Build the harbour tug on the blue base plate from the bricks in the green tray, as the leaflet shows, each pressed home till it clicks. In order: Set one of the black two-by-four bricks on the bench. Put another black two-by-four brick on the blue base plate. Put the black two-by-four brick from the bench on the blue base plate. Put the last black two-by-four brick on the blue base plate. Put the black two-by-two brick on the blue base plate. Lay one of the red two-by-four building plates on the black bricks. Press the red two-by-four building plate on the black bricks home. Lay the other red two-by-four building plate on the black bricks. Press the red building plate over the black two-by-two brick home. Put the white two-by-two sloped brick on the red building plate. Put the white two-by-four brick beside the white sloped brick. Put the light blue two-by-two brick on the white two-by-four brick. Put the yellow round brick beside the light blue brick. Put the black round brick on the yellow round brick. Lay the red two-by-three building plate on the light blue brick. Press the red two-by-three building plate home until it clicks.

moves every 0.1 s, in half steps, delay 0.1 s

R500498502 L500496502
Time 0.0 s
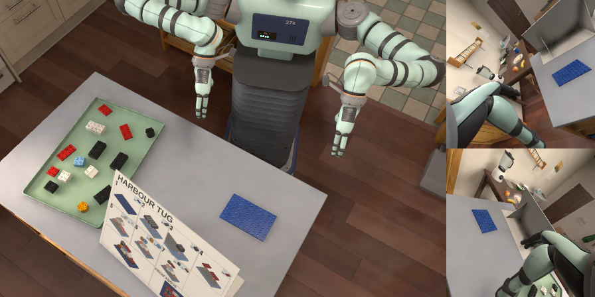C559 R488735428500600500481500402081t513490603i518589604m503590605e432695496 L580733395500600500519500598080t513510603i518411604m503410605e650716444

B503498495
B512494482
B524489466
B533483451
L487504491 B540479441
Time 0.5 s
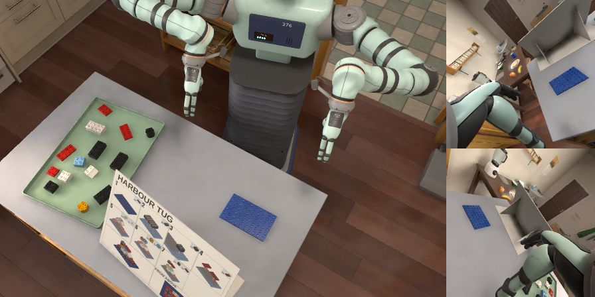C559 R477734428500600500474500403081t513490603i518589604m503590605e426695497 L567733389499600500526500597080t513510603i518411604m503410605e641716434

B544476435
B544476435
B540479440
B534482449
B524487464
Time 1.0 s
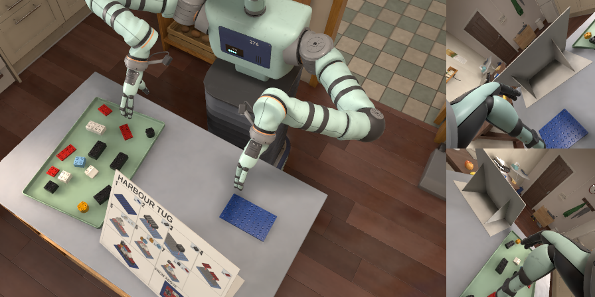C559 R434735429501600500452501412081t513490603i518589604m503590605e404695510 L512734370500600500548499588080t513510603i518411604m503410605e598716398

B513494481
hold
hold
R508494501
hold
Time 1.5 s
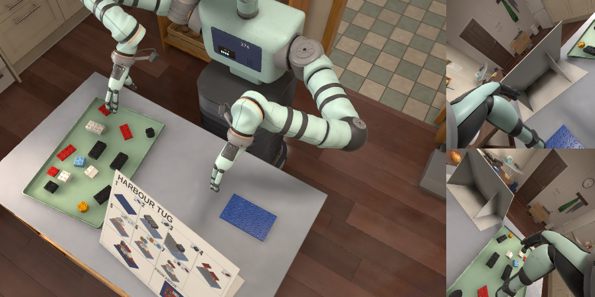C559 R428734432500600500448500415081t513490603i518589604m503590605e398695514 L503733369500600500552500585080t513510603i518411604m503410605e584716389

hold
hold
hold
hold
hold
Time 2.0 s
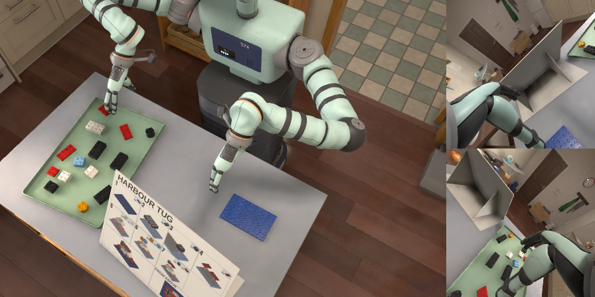C559 R427735431500600500448500415081t513490603i518589604m503590605e398695514 L502733368500600500552500585080t513510603i518411604m503410605e584716389

L500494500500498500500
L487486493506486503500
L474472485515472506500
L463460476519456510500
L454450471522446516500
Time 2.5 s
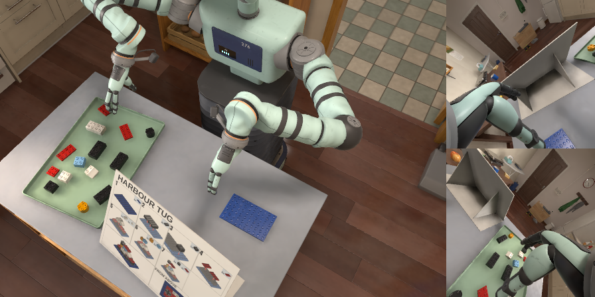C559 R427735431500600500448500415081t513490603i518589604m503590605e398695514 L498730366496600508538494592080t513510603i518411604m503410605e580713389

L450444470522440520500
L450442470521436522500
L450442470519432524500
L450442472515432526500
L450442472511432529500
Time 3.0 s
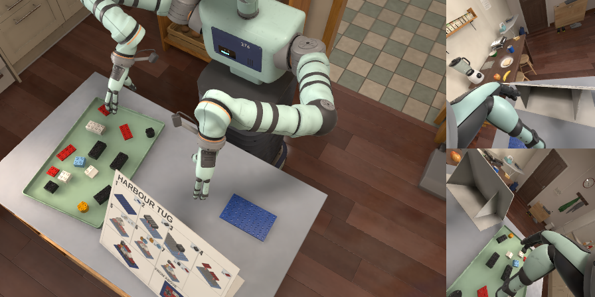C559 R427735431500600500448500415081t513490603i518589604m503590605e398695514 L483715357469593519483475596080t513510603i518411604m503410605e561700391

L453446473507434529500
L459452479503440528500
L464458482501448524500
L472466485500458520500
L479474490500468514500
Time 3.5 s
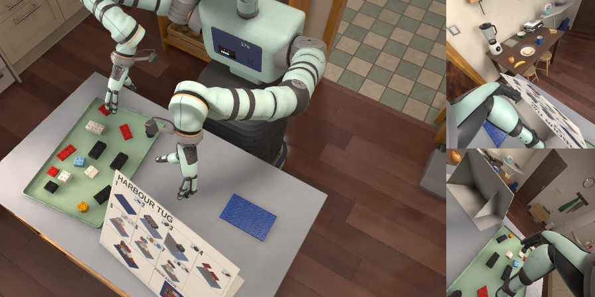C559 R427735431500600500448500415081t513490603i518589604m503590605e398695514 L470702349442581499444460573080t513510603i518411604m503410605e543690398

L489484495499482508500
hold
L504498502498498500500
hold
hold
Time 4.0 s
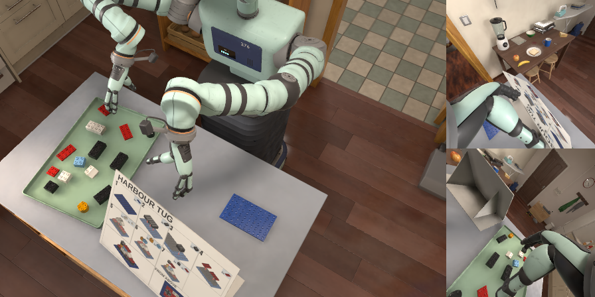C559 R427735431500600500448500415081t513490603i518589604m503590605e398695514 L468699348439579492437458565080t513510603i518411604m503410605e537688402

hold
hold
L504496504
L505494505
hold
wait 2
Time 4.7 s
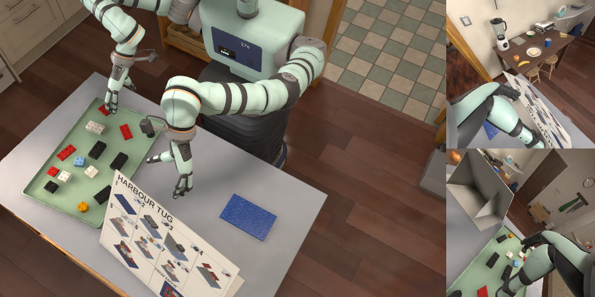C559 R427735431500600500448500415081t513490603i518589604m503590605e398695514 L468699348439579492437458566080t513510603i518411604m503410605e538688402

L514502515500508496500
L526506531499516492500
L538510546500524486500
L547514559500532480500
L554518568499538478500
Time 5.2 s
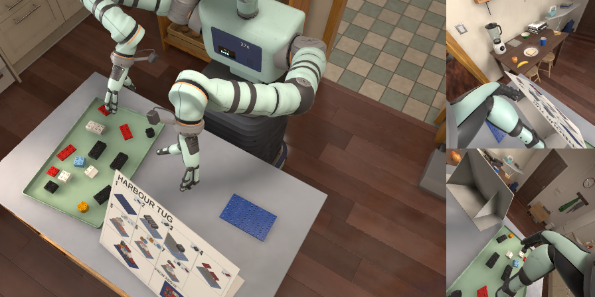C559 R427735431500600500448500415081t513490603i518589604m503590605e398695514 L473701356445583499444463574080t513510603i518411604m503410605e546688398

L557518574497540476500
L555518576497540474500
L555520576495538474500e557480505
L555520578493538475500e558474511
L557520578493538475500
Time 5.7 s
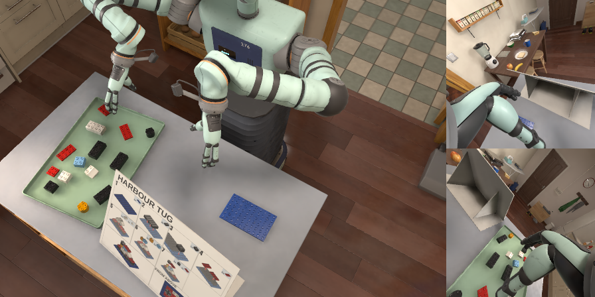C559 R427735431500600500448500415081t513490603i518589604m503590605e398695514 L488708376466594510467479592080t513510603i518411604m503410605e565686396

L555520578491536475500
L555520576489536475500e542480517
L551518571489532477500
L546516565492528481500
L539512556492524485500
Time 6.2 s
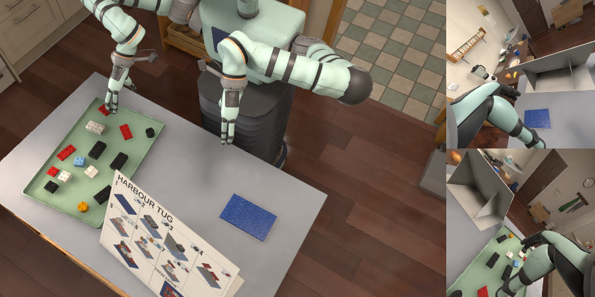C559 R427735431500600500448500415081t513490603i518589604m503590605e398695514 L503714395489599506495493600080t513510603i518411604m503410605e578681400

L534510548492522487500
L529508539493516489500
L522506530495512493500
L512502519
L505500507500502498500
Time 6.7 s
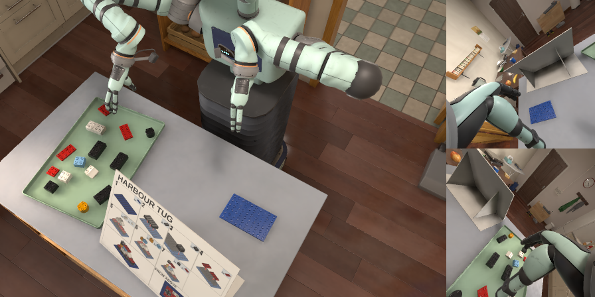C559 R427735431500600500448500415081t513490603i518589604m503590605e398695514 L511717406499600500511500599080t513510603i518411604m503410605e584679403

hold
hold
hold
hold
L502494502
R502494502e500504498 Le500502502
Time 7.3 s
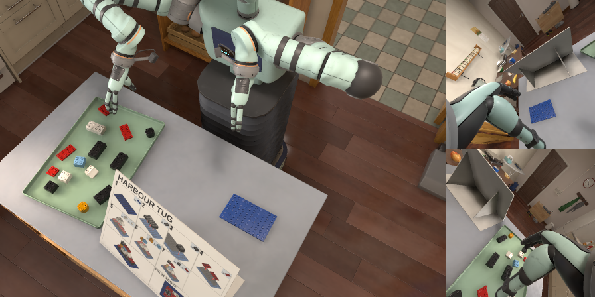C559 R427735431500600500448500415081t513490603i518589604m503590605e398695514 L511717406500600500511500599080t513510603i518411604m503410605e584679403

Re500510496 Le498508502
Re498516496 L502496504e498516500
Re498520496 Le498518500
Re497524494 Le496522502
R502494504e497528492 Le496524502
